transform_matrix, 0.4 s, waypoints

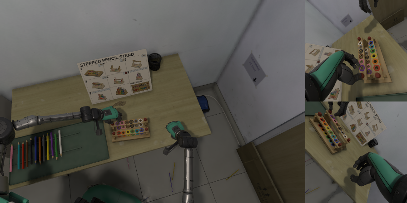R 603 -219 901, 10 -7 -99, 62 78 1, 24, tips 15 27 124, 21 66 125, 4 66 126, -13 67 122, -28 69 110. L 559 109 877, 1 0 -100, -76 65 -1, 21, tips 14 -29 124, 24 -65 125, 6 -65 126, -10 -40 66, -21 -39 60. Base. Camera 271 -229 1937, 41 16 -90, 37 -93 1
right matrix: -0.776 0.622 0.103 0.603 0.619 0.783 -0.068 -0.219 -0.123 0.011 -0.992 0.901; gripper: 0.024; thumb: 0.015 0.027 0.124; index: 0.021 0.066 0.125; middle: 0.004 0.066 0.126; ring: -0.013 0.067 0.122; little: -0.028 0.069 0.110
left matrix: -0.646 -0.763 0.009 0.559 -0.763 0.646 0.001 0.109 -0.007 -0.006 -1.000 0.877; gripper: 0.021; thumb: 0.014 -0.029 0.124; index: 0.024 -0.065 0.125; middle: 0.006 -0.065 0.126; ring: -0.010 -0.040 0.066; little: -0.021 -0.039 0.060
base: 0.000 0.000 0.000

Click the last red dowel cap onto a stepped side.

right matrix: -0.776 0.623 0.099 0.607 0.619 0.783 -0.068 -0.219 -0.120 0.008 -0.993 0.900; thumb: 0.016 0.027 0.124; ring: -0.012 0.066 0.122
left matrix: -0.646 -0.763 0.009 0.554 -0.763 0.646 0.001 0.115 -0.007 -0.006 -1.000 0.878; thumb: 0.015 -0.029 0.124; index: 0.024 -0.064 0.125; ring: -0.010 -0.040 0.065
base: 0.000 0.000 -0.001
